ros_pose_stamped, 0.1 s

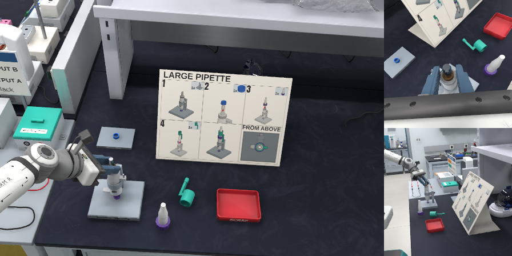R 528 -130 180, 58 -50 -64, -65 -76 0, 28. Camera -37 -391 977, 68 7 -73, 16 -98 6
pose: {position: {x: 0.5284, y: -0.1299, z: 0.1804}, orientation: {x: 0.850, y: -0.313, z: 0.397, w: 0.146}}
gripper: {position: 0.0282}

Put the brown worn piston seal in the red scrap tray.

pose: {position: {x: 0.5287, y: -0.1300, z: 0.1791}, orientation: {x: 0.851, y: -0.313, z: 0.396, w: 0.146}}
gripper: {position: 0.0002}
